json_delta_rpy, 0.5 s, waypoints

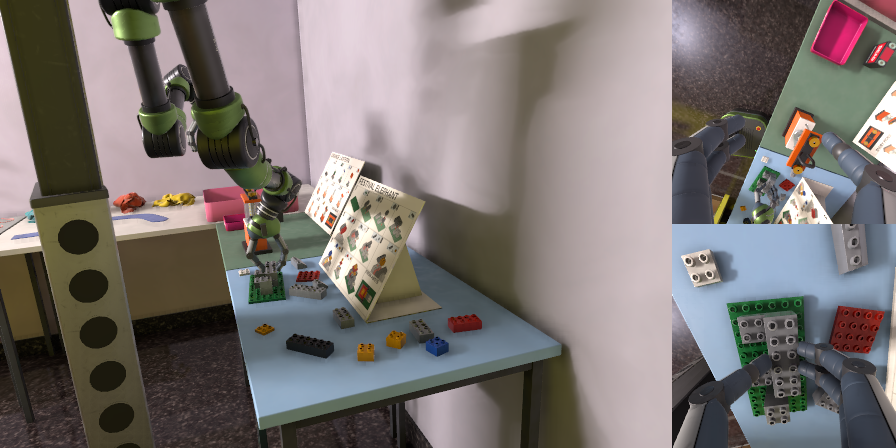R 326 138 52, 5 -2 -100, 93 -36 5, 25, tips 0 -21 144, 12 22 146, -12 22 146. L 324 613 363, 0 0 -100, 100 8 0, 84, tips 0 51 146, 12 -50 147, -12 -50 147. Base. Camera -111 -1032 492, 47 84 -26, 86 -50 -6

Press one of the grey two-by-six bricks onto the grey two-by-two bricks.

{"right": {"position": {"x": -2.1, "y": -2.1, "z": -18.1}, "rotation": {"roll": -0.3, "pitch": -1.2, "yaw": 0.0}, "grip": 0.08, "thumb": {"thumb_x": 0.0, "thumb_y": 21.1, "thumb_z": -8.1}, "index": {"index_x": 0.0, "index_y": -20.8, "index_z": -7.8}, "middle": {"middle_x": 0.0, "middle_y": -20.8, "middle_z": -7.9}}, "left": {"position": {"x": 0.1, "y": -0.1, "z": 0.1}, "grip": 0.67, "thumb": {"thumb_x": 0.0, "thumb_y": 0.0, "thumb_z": -0.2}, "index": {"index_x": 0.0, "index_y": 0.2, "index_z": -0.1}, "middle": {"middle_x": 0.0, "middle_y": 0.2, "middle_z": -0.1}}}
